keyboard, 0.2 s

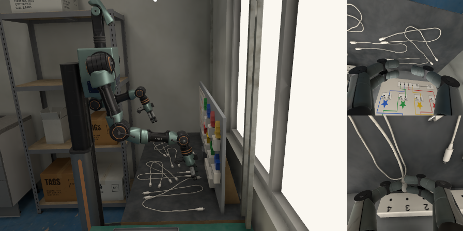R 94 690 1214, 28 96 -1, 4 0 100, 5, tips 0 -14 130, 12 6 130, -12 9 131. L -149 520 1713, 37 93 5, -13 0 99, 21, tips 0 20 129, 12 -19 131, -12 -19 131. Base. Camera 740, -1 27 96, 100 3 0

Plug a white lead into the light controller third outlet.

R> d2 f1 w2 x5 thumb 0 1 -1 index 0 -1 -1 middle 0 -1 -1
